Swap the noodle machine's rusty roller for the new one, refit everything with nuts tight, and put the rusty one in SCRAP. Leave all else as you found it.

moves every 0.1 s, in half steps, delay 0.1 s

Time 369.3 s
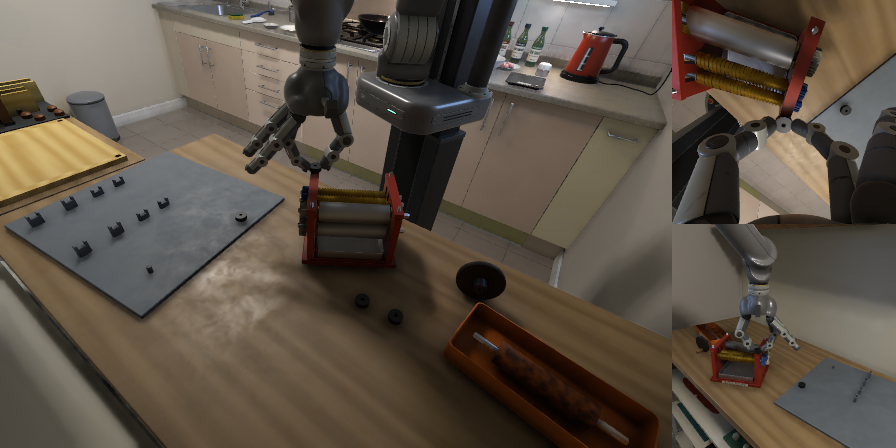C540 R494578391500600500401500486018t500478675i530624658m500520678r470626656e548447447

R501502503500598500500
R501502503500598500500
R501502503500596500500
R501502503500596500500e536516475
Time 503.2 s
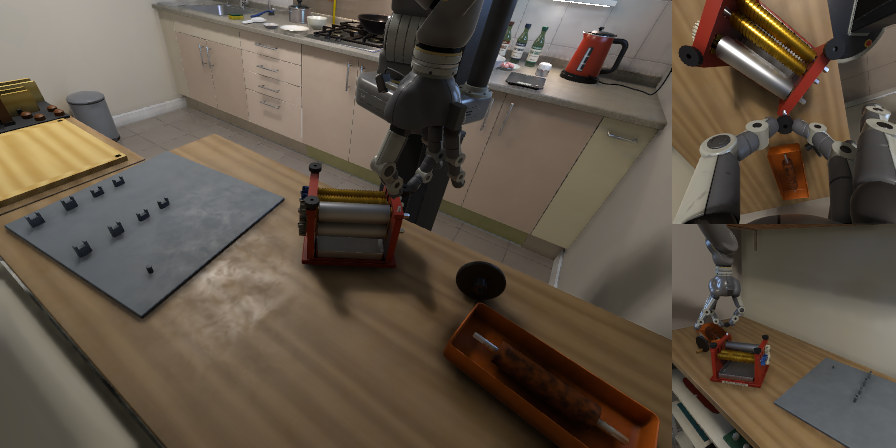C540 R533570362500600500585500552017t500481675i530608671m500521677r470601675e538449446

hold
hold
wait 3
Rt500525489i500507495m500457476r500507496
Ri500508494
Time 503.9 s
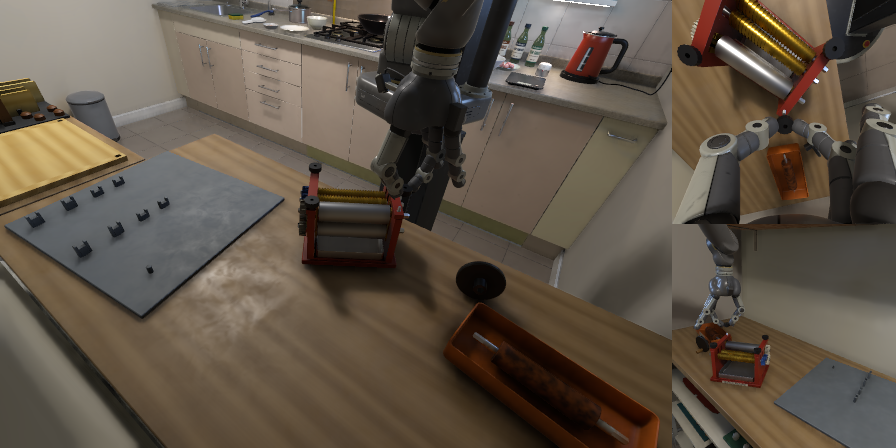C540 R533570362500600500586500552017t500481675i530608670m500521677r470601675e538449446

Ri500508494r500507496
Ri500509493r500506496
Ri500510491r500506495
Rt500526488i500509492r500508494
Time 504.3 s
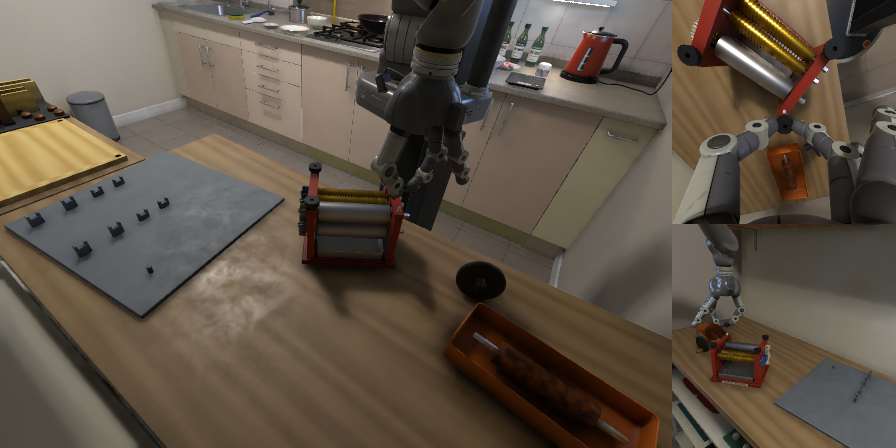C540 R533570362500600500586500552017t500480675i530619662m500520677r470608670e538449446

Rr500510492
hold
hold
R499504502500486500500
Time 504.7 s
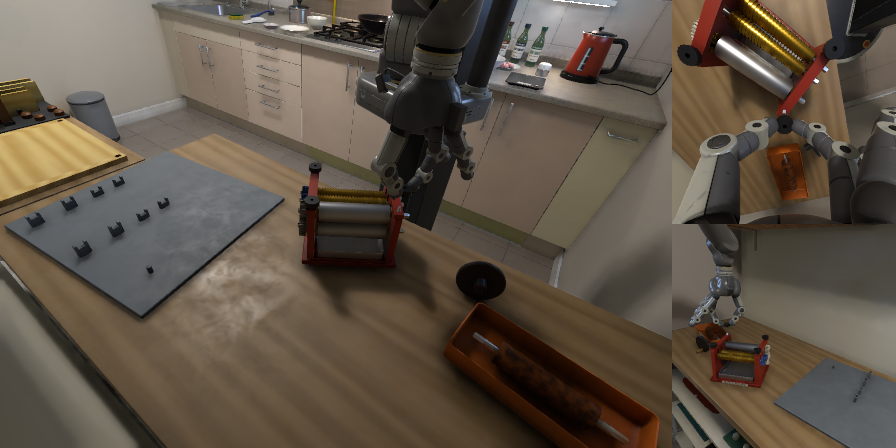C540 R533570362500600500586500552017t500480675i530623659m500520677r470618663e538449446

R499512502500470500500
R498518499498458499500
R499520497498450499500
R499518497500456500500
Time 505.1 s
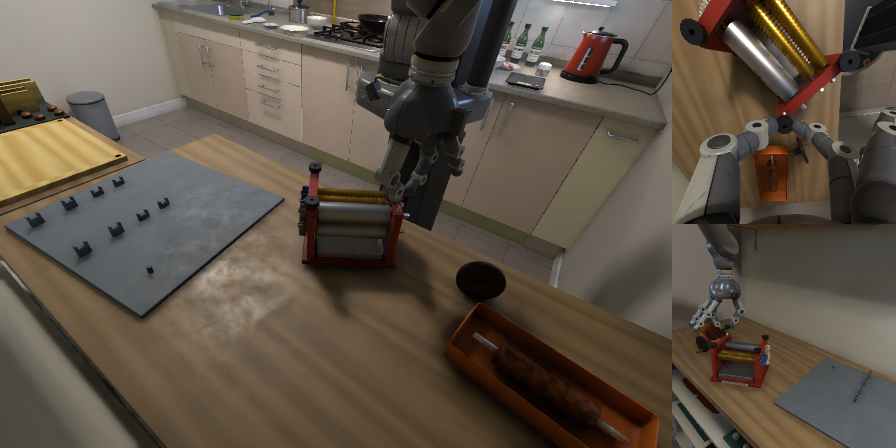C540 R533573362500600500570500572017t500480675i530623659m500520677r470619662e537449445

R500514500500470500500
R500512500499486502500
R500514500499496502500
R500514500
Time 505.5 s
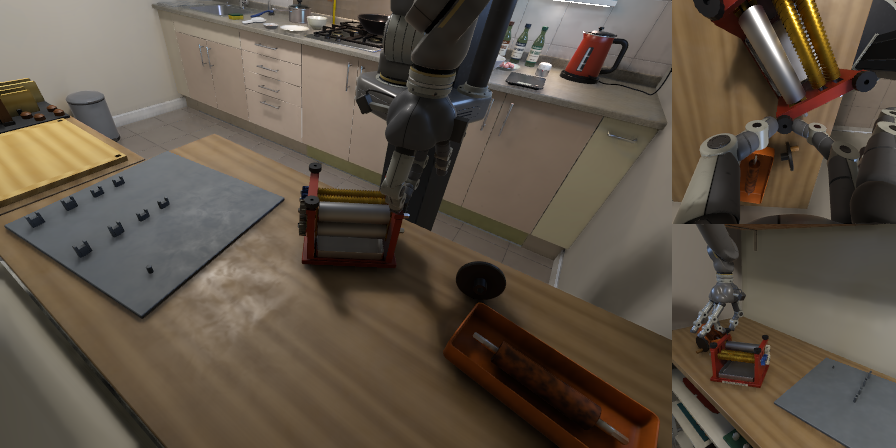C540 R533576362500600500554500584017t500480675i530623659m500520677r470619662e535451443

R500514500500502500500
R499514502501516498500
R500506500500534500500
R497502501500558500500
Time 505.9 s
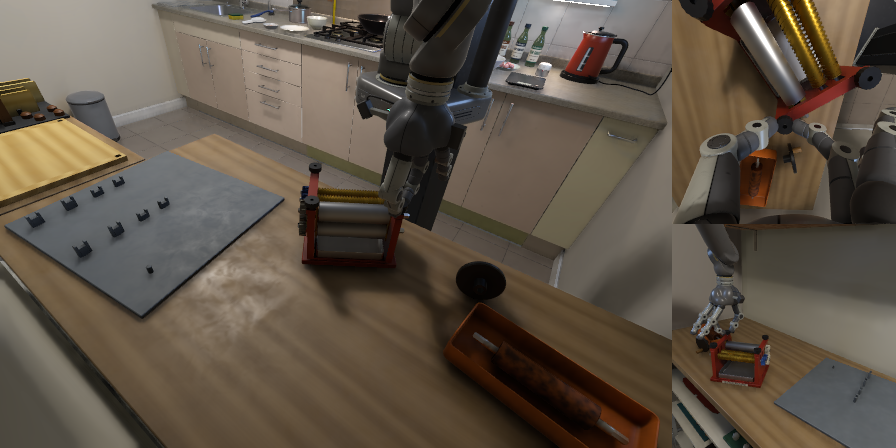C540 R533578362500600500561500579017t500480675i530623659m500520677r470619662e534451442

R497502501500578500500
R497502501500592500500
R499502502500600500500
R499502502500602500500e526498496
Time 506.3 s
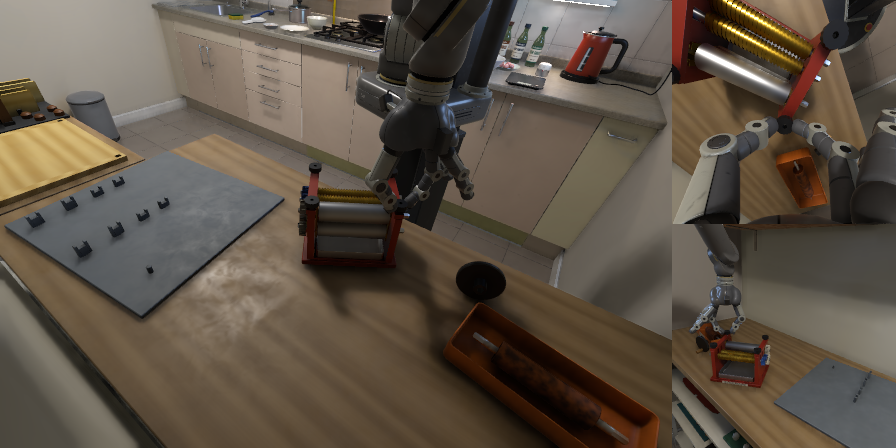C540 R533578362500600500596500529017t500480675i530623659m500520677r470619662e537451442

R499502502500602500500
R499502502499602502500
R499502502500602500500
R499502502500602500500
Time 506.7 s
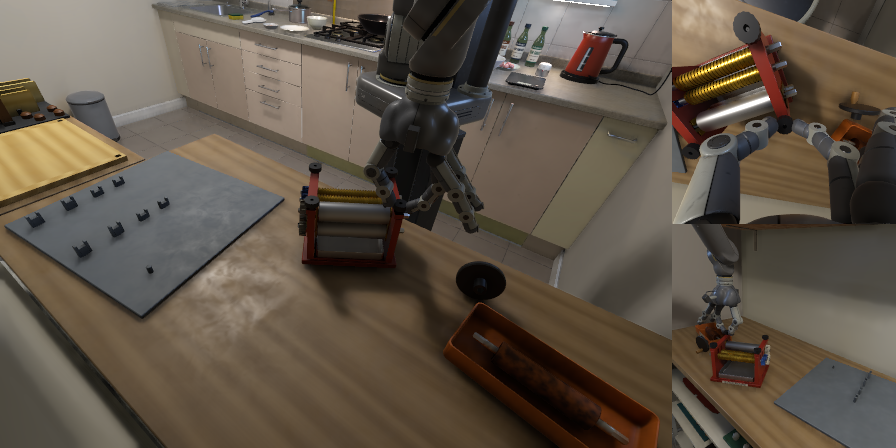C540 R533578362500600500588500453017t500480675i530623659m500520677r470619662e542450441

R499502502500602500500
R499502502500602500500
R499502502500602500500
R501502503500602500500e527502495
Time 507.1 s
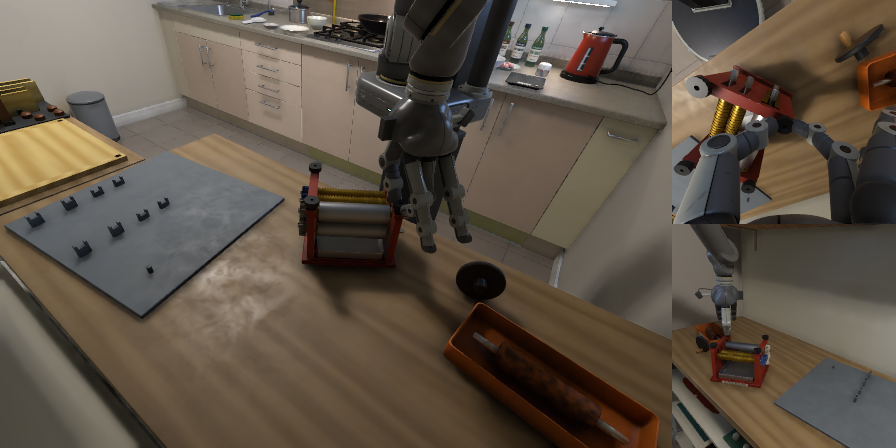C540 R533578362500600499530499405017t500480675i530623659m500520677r470619662e546450441

R501502503501602498500
R502502501501602498500
R502502501502604501500
R502502501502602501500
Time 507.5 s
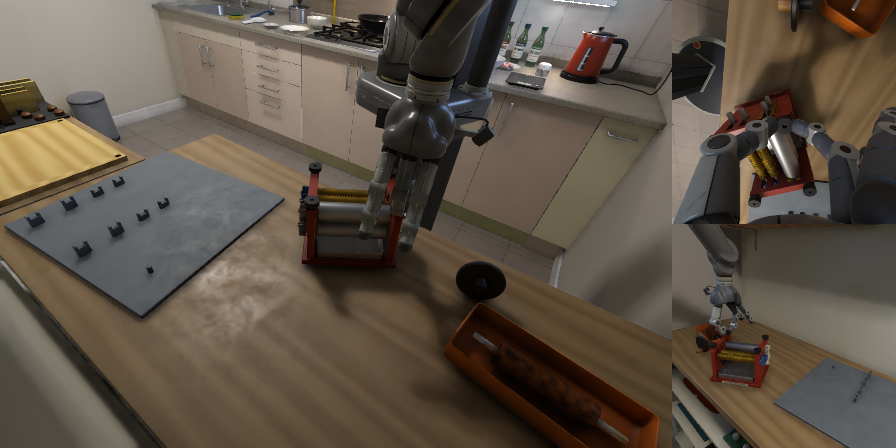C540 R534578362500600499454500411017t500480675i530623659m500520677r470619662e551450441

R500502500500602500500
R500502500500602500500
R500502500501602498500
R500502500501602498500e529506494
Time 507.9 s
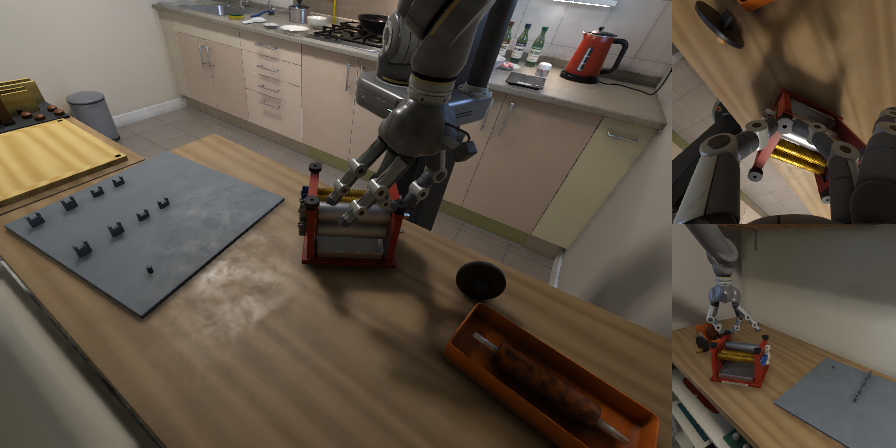C540 R534578362500600500405500470017t500480675i530623659m500520677r470619662e555451439

R500502500500602500500
R500502500500602500500
R500502500500602500500
R500502500500602500500
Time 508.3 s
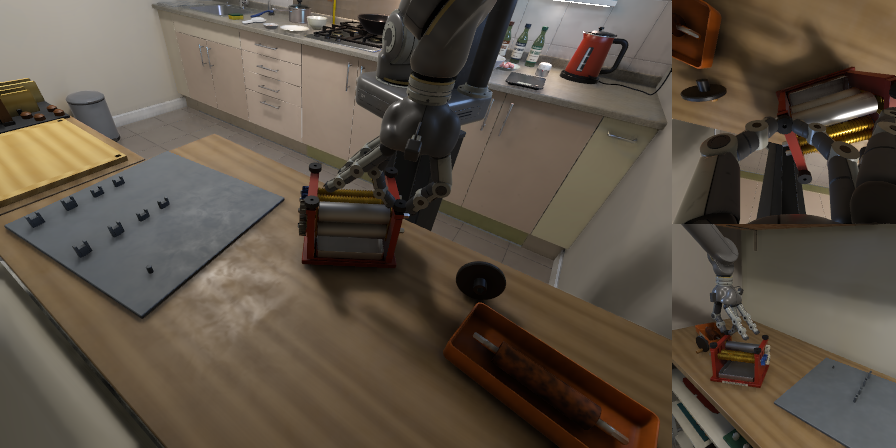C540 R534578362500600500411500546017t500480675i530623658m500520677r470619662e562452438

R500502500500602500500
R498502499500602500500
R498500499500600500500e540514490
R498500499498596499500
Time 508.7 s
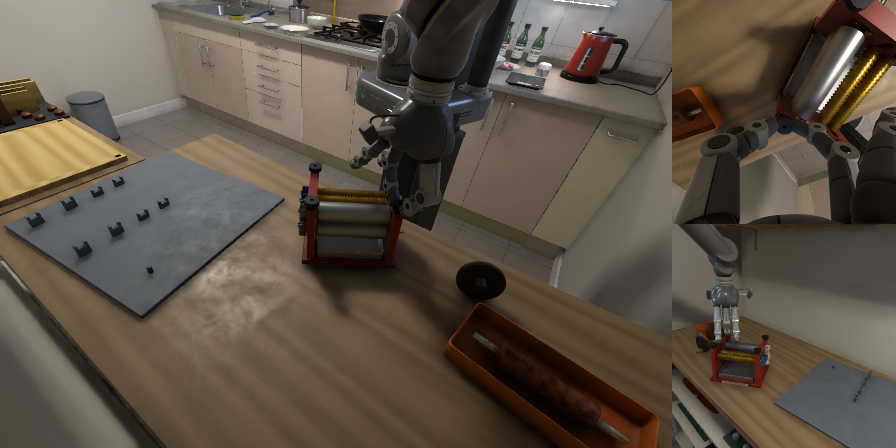C540 R534578362500600500469500595017t500480675i530623658m500520677r470619662e568454437

R498502499498586499500
R498502499500566500500
R498500499500544500500
R498500499500522500500
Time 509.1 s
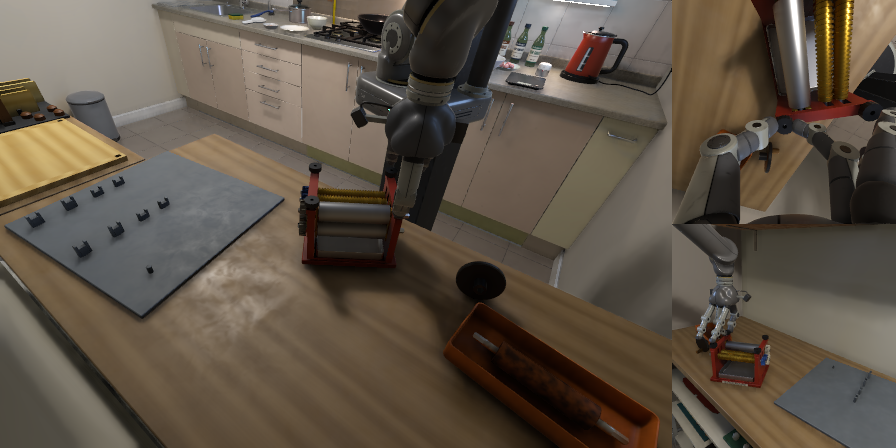C540 R533578362500600500526500597017t500480675i530623658m500520677r470619662e576457435

hold
hold
Rt500520492i500503497m500467484r500506495
Rt500507498i500501499m500488496r500502499
Rt500499500i500501500m500501500r500499501
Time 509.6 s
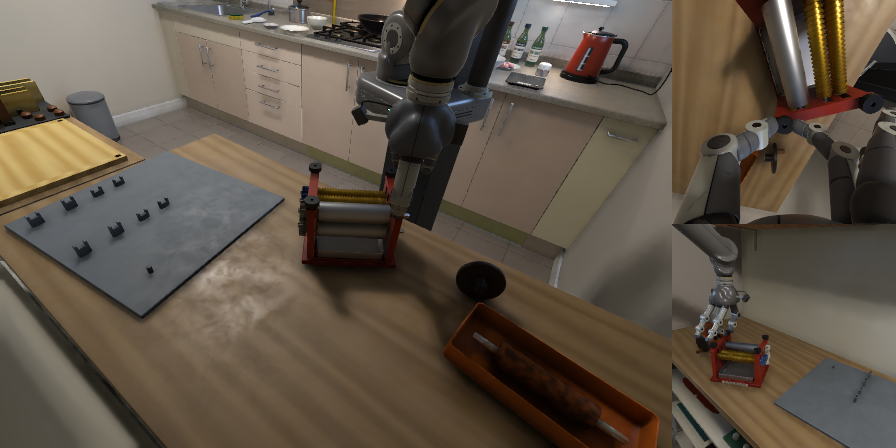C540 R533578362500600500532500595017t500480675i530623658m500520677r470620661e577458434

Rt500498500m500502500
R500502500t500497500i500501499m500502500
Rt500496500m500503500
Rt500493500m500505500r500503498
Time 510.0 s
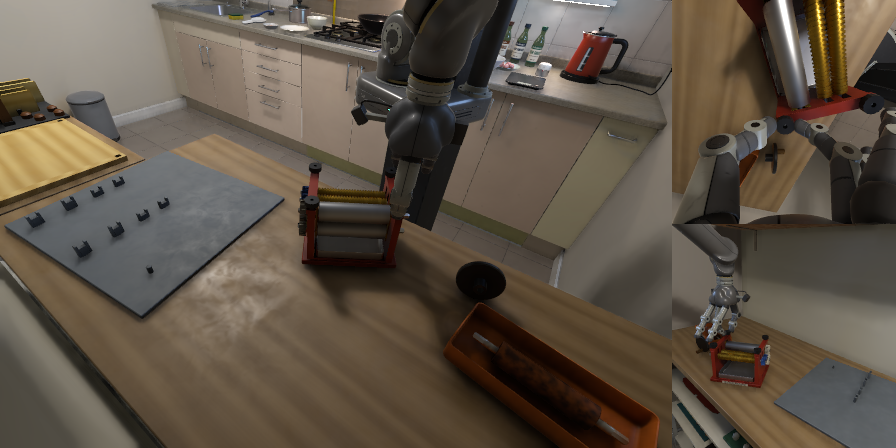C540 R533578362500600500532500595022t500477676i530623658m500523677r470619662e577458434

Rm500506500r500504496
Ri500501499m500503500r500504496
Rr500503497
R500498500500498500500
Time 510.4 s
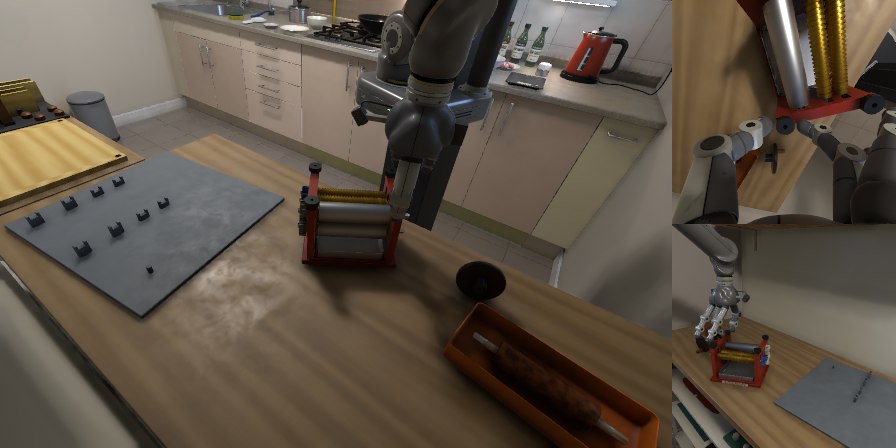C540 R533578362500600500532500595034t500471676i530624658m500529677r470622659e577458434

R499498502500484500500t500499500r500502499
R499498502500468500500
R501496503500446500500
R501494503500426500500
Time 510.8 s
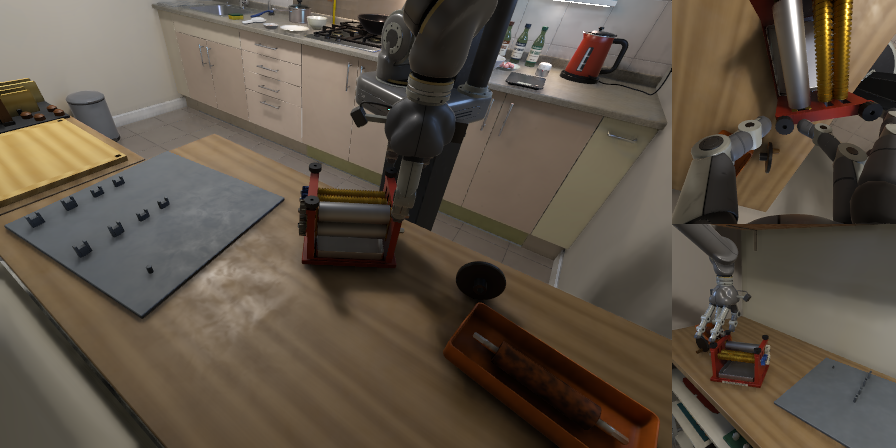C540 R533578362500600500519500598035t500470676i530625657m500528677r470625656e575457435

R499496502500412500500
R500498500500404500500
R500500500500402500500
R500500500500402500500
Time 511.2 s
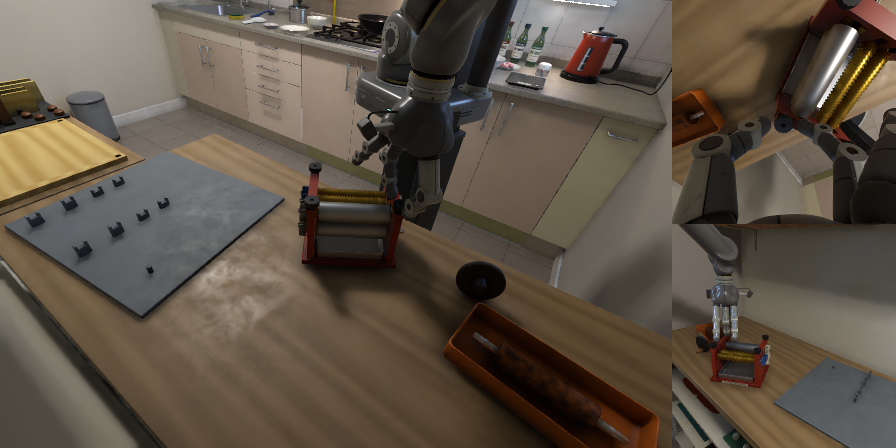C540 R533577362500600500455500589035t500470676i530625657m500528677r470625657e568454437

R500500500501404498500
R500498500501404498500
R500498500500402500500
R499500502500402500500e482496505
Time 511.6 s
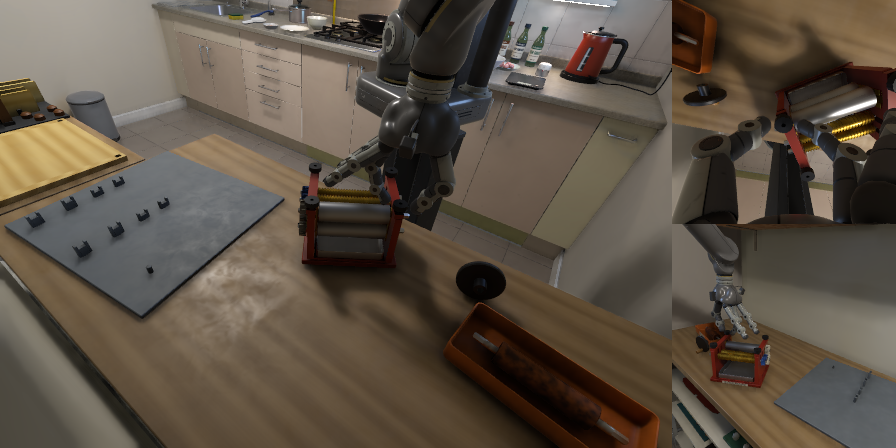C540 R533577362500600500406500534035t500470676i530625657m500528677r470625657e560452439

R499500502500402500500
R500500500500402500500
R500500500500404500500
R500500500500404500500
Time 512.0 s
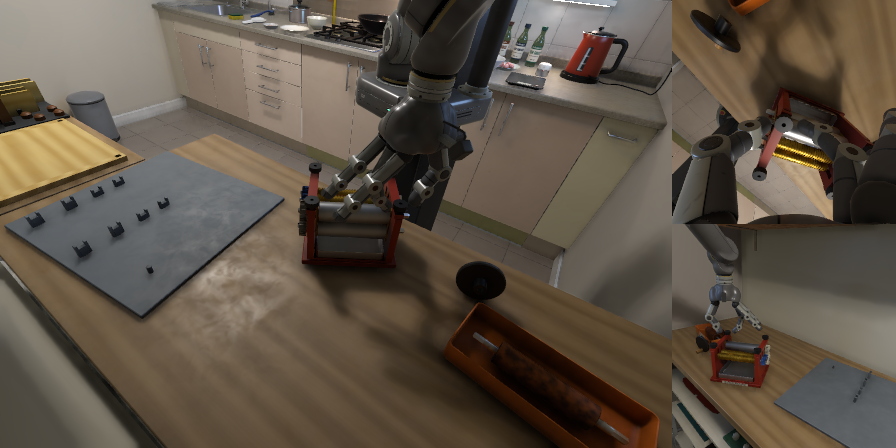C540 R533577362500600500409500459035t500470676i530625657m500528677r470625657e556451440

R500500500500402500500
R499500502500402500500
R499500502500402500500
R500498500500402500500
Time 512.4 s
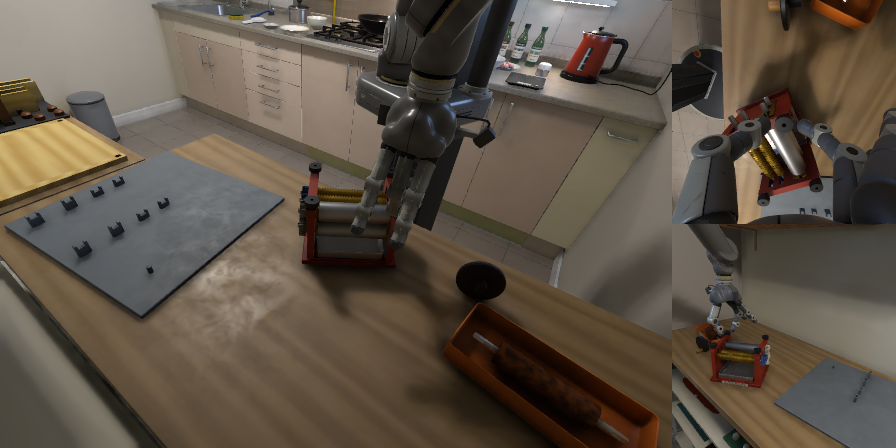C540 R533577362500600500463500407035t500470676i530625657m500528677r470625657e551450441

R500498500500404500500
R500500500500404500500e487500500
R500500500500402500500
R500500500500402500500
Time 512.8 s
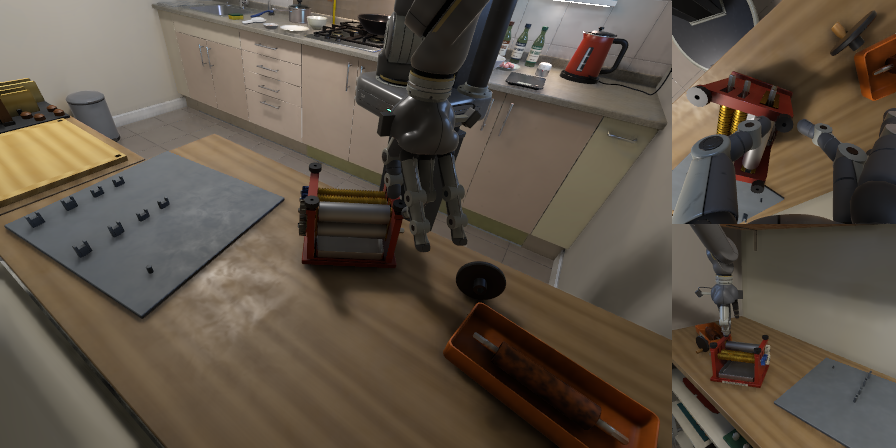C540 R534577362500600499537499407035t500470676i530625657m500528677r470625657e547450442

R497500501502402501500
R497500501502404501500
R500500500500404500500
R500500500500402500500
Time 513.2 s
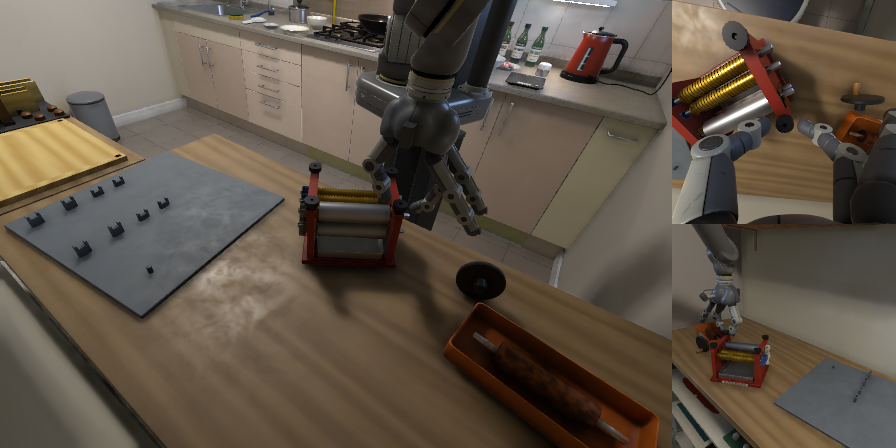C540 R533577362500600500591500459035t500470676i530625657m500528677r470625657e542450442

R500500500500402500500e488502501
R500500500500404500500
R500500500500410500500
R500500500500418500500
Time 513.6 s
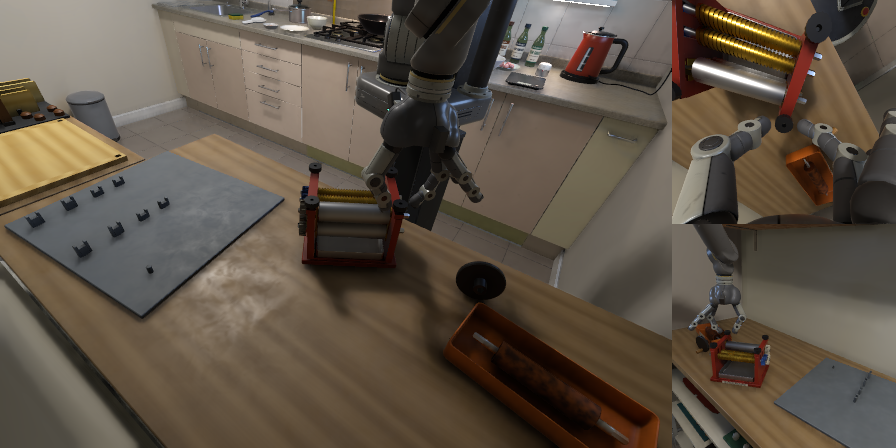C540 R533577362500600500594500533035t500470676i530625657m500528677r470625657e539450442

R500500500500438500500
R500502500500460500500
R500502500500480500500
hold
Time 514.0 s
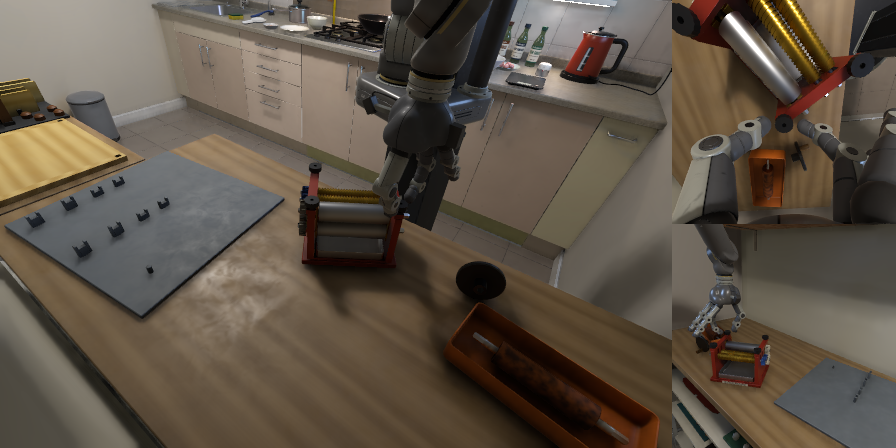C540 R533577362500600500568500574035t500470676i530625657m500528677r470625657e536451443

hold
Rt500504500m500497500
Rt500512500m500489500
hold
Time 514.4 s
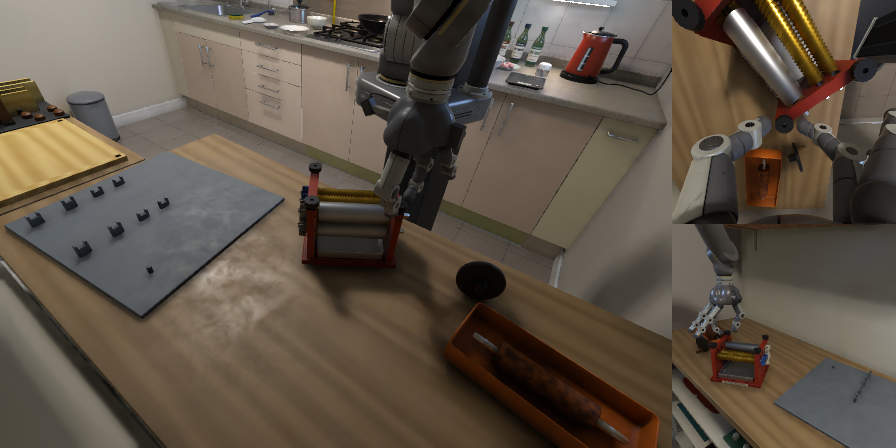C540 R533578362500600500566500575032t500472676i530625657m500527677r470625657e536451443

Rt500501500m500500501
Rt500506497i500497503m500489496r500498502
Rt500517492i500493506m500473487r500495504
Rt500527487i500493506m500459478r500491507
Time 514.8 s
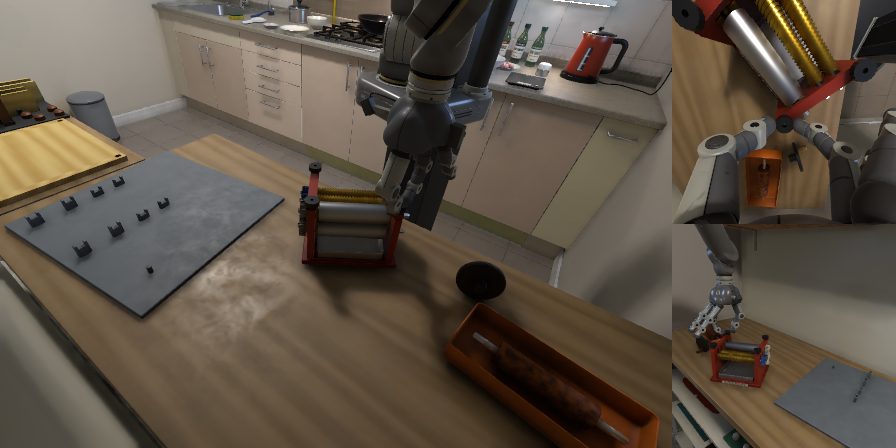C540 R533578362500600500566500575021t500477675i530624658m500521678r470624658e536451443

Ri500492506m500461479r500492506
Rt500527488i500492506m500461479r500492506
Ri500492506r500492505
Ri500492505r500492505
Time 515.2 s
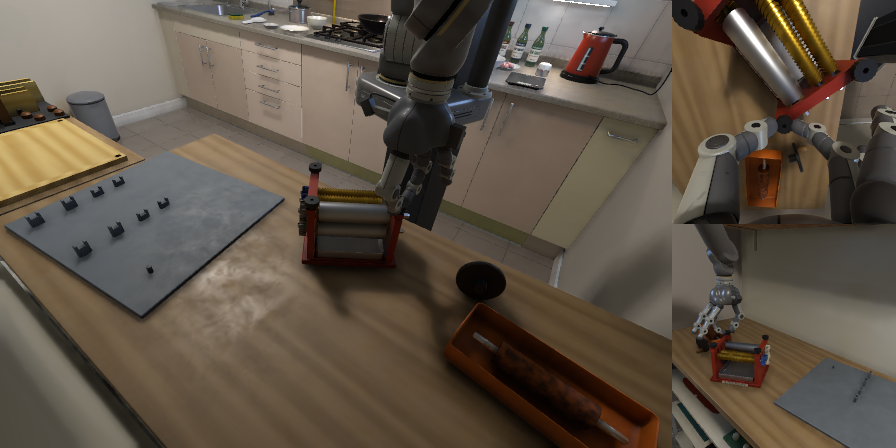C540 R533578362500600500566500575017t500479674i530614666m500520677r470614665e536451443

Ri500492505r500492505
Ri500492505r500492505
Ri500509494r500509494
Ri500516489r500516489
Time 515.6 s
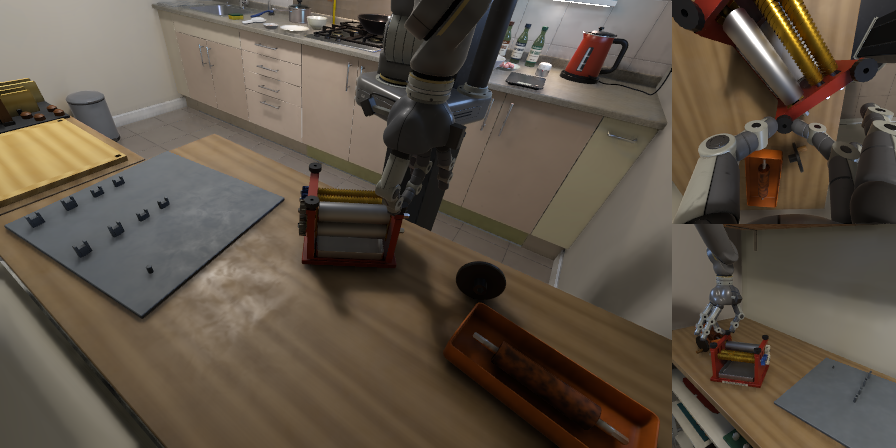C540 R533578362500600500566500575017t500479674i530605672m500520677r470604671e536451443

hold
Ri500511490r500513490
Ri500507493
Ri500506495
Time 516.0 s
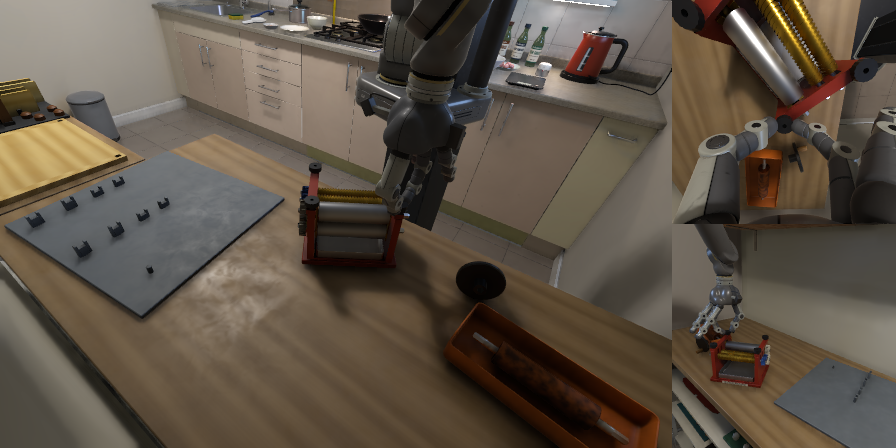C540 R533578362500600500566500575017t500479674i530621660m500520677r470623658e536451443

hold
hold
hold
hold
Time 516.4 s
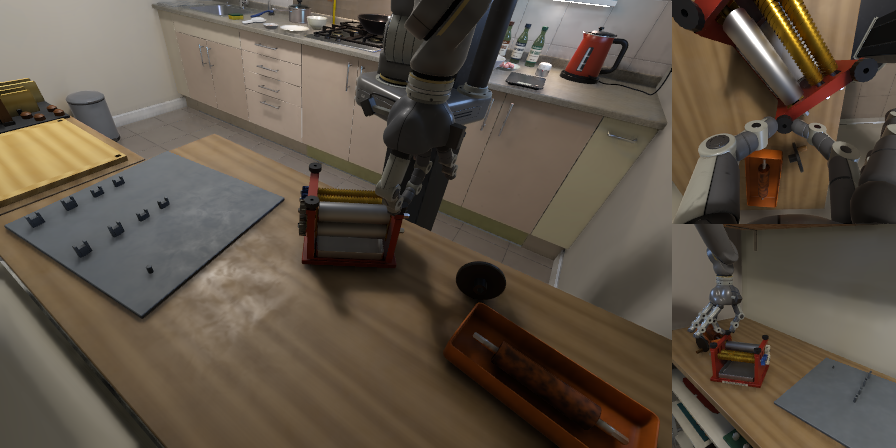C540 R533578362500600500566500575017t500479674i530626655m500520677r470626656e536451443

R502498501500516500500
R502498501500536500500
R502498501500560500500
R502498501501580498500
